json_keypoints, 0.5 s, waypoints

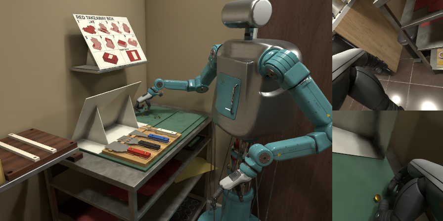R 449 -509 896, 7 0 -100, 99 -8 7, 13, tips 18 27 106, 17 66 107, 6 43 74. L 270 330 804, 0 0 -100, -100 0 0, 96, tips 15 12 123, 21 -106 124, 4 -106 125. Base. Camera 699 999 1432, -25 -91 -32, -96 26 0
{"right": {"points": [440.4, -509.3, 1016.1, 432.6, -508.1, 895.2, 465.1, -510.8, 897.5], "thumb": [17.6, 27.1, 106.4], "index": [17.4, 66.2, 107.5], "middle": [6.2, 43.5, 73.9]}, "left": {"points": [269.8, 330.0, 924.5, 211.8, 330.0, 804.5, 327.8, 330.0, 804.5], "thumb": [15.2, 12.0, 123.1], "index": [21.2, -105.6, 124.2], "middle": [4.1, -106.2, 125.3]}, "base": [0.0, 0.0, 0.000]}

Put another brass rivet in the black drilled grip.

{"right": {"points": [441.6, -511.3, 1012.1, 434.3, -510.7, 891.2, 466.3, -513.3, 893.6], "thumb": [17.5, 28.4, 106.9], "index": [17.9, 65.9, 108.0], "middle": [6.6, 43.9, 74.7]}, "left": {"points": [269.2, 329.9, 924.6, 211.3, 330.0, 804.6, 327.3, 330.0, 804.6]}, "base": [0.2, 0.1, 0.000]}
